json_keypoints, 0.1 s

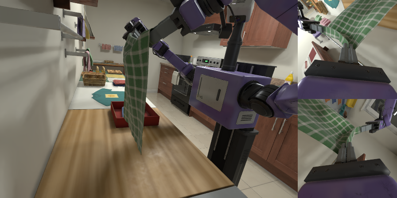R 552 21 429, 23 93 -30, -61 38 70, 6. L 546 236 434, 43 -75 -50, 49 66 -57, 5. Base. Camera 690 623 393, -33 -90 -30, -94 31 11
{"right": {"points": [524.1, -90.0, 464.7, 560.1, 16.3, 420.1, 544.0, 26.2, 438.4]}, "left": {"points": [494.2, 325.8, 493.6, 552.4, 244.2, 426.5, 540.3, 227.7, 440.6]}, "base": [0.0, 0.0, 0.000]}

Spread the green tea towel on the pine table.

{"right": {"points": [562.2, -76.0, 456.0, 598.7, 29.2, 409.5, 583.8, 39.1, 427.1]}, "left": {"points": [532.5, 335.7, 485.8, 590.1, 255.4, 417.1, 581.0, 241.6, 428.3]}}
